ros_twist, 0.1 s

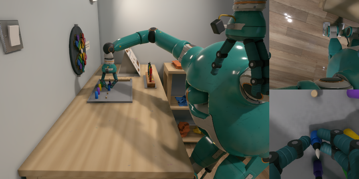R 452 -497 38, 4 -1 -100, 97 -23 4, 9, tips 0 -13 145, 12 12 146, -12 14 146. L 242 285 310, 0 0 -100, 0 -100 0, 126, tips 0 75 145, 12 -74 147, -12 -74 147. Base. Camera 580 645 441, -23 -91 -35, -97 25 0

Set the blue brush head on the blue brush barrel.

right_twist: {linear: {x: 0.000, y: 0.000, z: 0.000}, angular: {x: 0.00, y: 0.00, z: 0.00}}
right_gripper: {position: 0.000}
right_thumb: {thumb_x: 0.000, thumb_y: 0.013, thumb_z: 0.008}
right_index: {index_x: 0.000, index_y: -0.013, index_z: -0.004}
right_middle: {middle_x: 0.000, middle_y: -0.011, middle_z: 0.000}
left_twist: {linear: {x: 0.000, y: 0.000, z: 0.000}, angular: {x: 0.00, y: 0.00, z: 0.00}}
left_gripper: {position: 0.126}
left_thumb: {thumb_x: 0.000, thumb_y: 0.000, thumb_z: 0.000}
left_index: {index_x: 0.000, index_y: 0.000, index_z: 0.000}
left_middle: {middle_x: 0.000, middle_y: 0.000, middle_z: 0.000}
cmd_vel: {linear: {x: 0.000, y: 0.000}, angular: {z: 0.00}}
